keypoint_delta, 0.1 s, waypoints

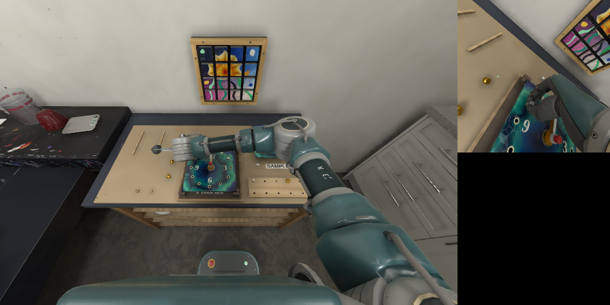R -158 577 393, -1 100 -1, -1 1 100, 3, tips 16 38 124, 24 54 126, 7 57 125, -10 43 56, -22 41 51. Base. Head 0 54. Camera 1454, 0 81 59, 100 0 0

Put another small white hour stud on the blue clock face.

R500503500499500506499500497t501515494i498493498m499490495r500500500l500500500 B500501500
